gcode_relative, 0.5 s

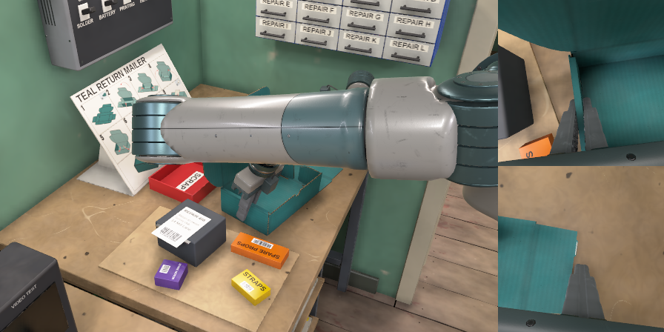R 657 -238 15, 29 4 -96, 17 -99 1, 0. L 593 140 30, 29 5 -95, 18 -98 0, 9. Base. Camera -111 738 794, 63 -54 -56, -65 -76 2

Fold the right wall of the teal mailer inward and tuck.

T1 G91 G1 X-1.7 Y11.1 Z37.1
T2 G91 G1 X0.0 Y-0.4 Z0.0 A0.0 B0.0 C0.0 S7.1
